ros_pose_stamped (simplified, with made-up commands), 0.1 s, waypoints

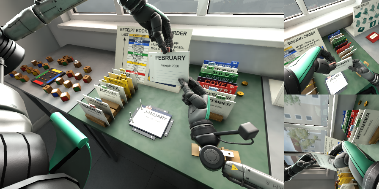R 467 172 969, 25 85 46, 94 -10 -31, 0, tips 15 40 124, 24 54 125, 6 54 125, -10 40 64, -21 39 57. L 499 253 1046, -23 -45 -86, -97 3 25, 1, tips 15 -38 125, 24 -54 126, 6 -54 125, -10 -43 56, -22 -42 50. Base. Head 38 36. Camera 152 54 1239, 52 50 -70, 60 -79 -12
right_pose: {position: {x: 0.4667, y: 0.1717, z: 0.9694}, orientation: {x: -0.463, y: -0.233, z: -0.581, w: 0.627}}
right_gripper: {position: 0.0000}
right_thumb: {thumb_x: 0.0152, thumb_y: 0.0403, thumb_z: 0.1241}
right_index: {index_x: 0.0235, index_y: 0.0543, index_z: 0.1250}
right_middle: {middle_x: 0.0063, middle_y: 0.0540, middle_z: 0.1251}
right_ring: {ring_x: -0.0097, ring_y: 0.0401, ring_z: 0.0642}
right_little: {little_x: -0.0212, little_y: 0.0389, little_z: 0.0573}
left_pose: {position: {x: 0.4987, y: 0.2529, z: 1.0457}, orientation: {x: 0.694, y: -0.670, z: 0.074, w: 0.252}}
left_gripper: {position: 0.0010}
left_thumb: {thumb_x: 0.0151, thumb_y: -0.0380, thumb_z: 0.1245}
left_index: {index_x: 0.0242, index_y: -0.0536, index_z: 0.1256}
left_middle: {middle_x: 0.0061, middle_y: -0.0543, middle_z: 0.1250}
left_ring: {ring_x: -0.0104, ring_y: -0.0429, ring_z: 0.0560}
left_little: {little_x: -0.0223, little_y: -0.0421, little_z: 0.0505}
base: {forward: 0.0000, left: 0.0000, turn_left: 0.000}
head: {pan: 0.663, tilt: 0.623}

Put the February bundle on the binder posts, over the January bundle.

right_pose: {position: {x: 0.4667, y: 0.1717, z: 0.9674}, orientation: {x: -0.463, y: -0.232, z: -0.581, w: 0.627}}
right_thumb: {thumb_x: 0.0180, thumb_y: 0.0620, thumb_z: 0.1144}
right_index: {index_x: 0.0215, index_y: 0.0433, index_z: 0.1210}
right_middle: {middle_x: 0.0055, middle_y: 0.0436, middle_z: 0.1194}
right_ring: {ring_x: -0.0097, ring_y: 0.0401, ring_z: 0.0612}
right_little: {little_x: -0.0202, little_y: 0.0399, little_z: 0.0543}
left_pose: {position: {x: 0.5006, y: 0.2569, z: 1.0517}, orientation: {x: 0.694, y: -0.670, z: 0.075, w: 0.252}}
left_gripper: {position: 0.0000}
left_thumb: {thumb_x: 0.0149, thumb_y: -0.0385, thumb_z: 0.1242}
left_index: {index_x: 0.0241, index_y: -0.0537, index_z: 0.1253}
left_middle: {middle_x: 0.0060, middle_y: -0.0548, middle_z: 0.1248}
left_ring: {ring_x: -0.0107, ring_y: -0.0423, ring_z: 0.0559}
left_little: {little_x: -0.0220, little_y: -0.0422, little_z: 0.0503}
base: {forward: 0.0000, left: 0.0001, turn_left: 0.000}
